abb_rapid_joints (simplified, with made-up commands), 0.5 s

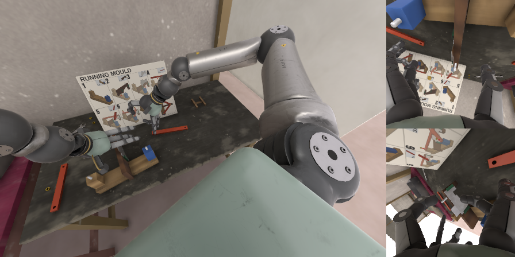R joints 107 55 -115 117 -33 -2 -68, 585 -111 146, 41 55 -72, -61 -42 -67, 41, tips 0 -33 132, 23 92 137, 0 25 130, -23 95 135. L joints 115 30 -109 126 -59 -14 85, 511 34 153, 43 -26 -86, 21 96 -18, 126, tips 0 74 146, 23 -101 131, 0 -74 147, -23 -101 130. Torso joints 687. Base. Camera 113 -48 587, 48 -39 -79, -63 -78 0
T_ROB_R: MoveAbsJ [107.4,54.6,-114.7,116.5,-32.9,-1.9,-68.1], v10, fine, tool0;
T_ROB_R: g_MoveTo 40.7;
T_ROB_R: Set_thumb [0.0,-33.4,132.1];
T_ROB_R: Set_index [23.0,92.4,137.2];
T_ROB_R: Set_middle [0.0,25.0,129.8];
T_ROB_R: Set_ring [-23.0,95.0,135.4];
T_ROB_L: MoveAbsJ [114.5,30.2,-108.8,126.2,-59.4,-14.0,84.7], v10, fine, tool0;
T_ROB_L: g_MoveTo 126.1;
T_ROB_L: Set_thumb [0.0,73.5,145.7];
T_ROB_L: Set_index [23.0,-100.5,130.7];
T_ROB_L: Set_middle [0.0,-73.9,146.8];
T_ROB_L: Set_ring [-23.0,-101.0,130.3];
Set_torso [687.0];
Set_base [0.0,0.0,0.0];

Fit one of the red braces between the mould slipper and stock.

T_ROB_R: MoveAbsJ [108.6,53.0,-114.3,115.5,-37.9,-0.4,-59.6], v20, fine, tool0;
T_ROB_R: g_MoveTo 40.9;
T_ROB_R: Set_thumb [0.0,-29.3,128.5];
T_ROB_R: Set_index [23.0,102.2,129.3];
T_ROB_R: Set_middle [0.0,28.1,130.8];
T_ROB_R: Set_ring [-23.0,102.4,129.0];
T_ROB_L: MoveAbsJ [114.9,34.6,-110.9,123.6,-57.3,-9.8,77.2], v80, fine, tool0;
T_ROB_L: g_MoveTo 103.7;
T_ROB_L: Set_thumb [0.0,59.7,145.2];
T_ROB_L: Set_index [23.0,-102.3,128.6];
T_ROB_L: Set_middle [0.0,-58.0,146.9];
T_ROB_L: Set_ring [-23.0,-102.9,128.8];
Set_base [0.0,0.1,0.0];
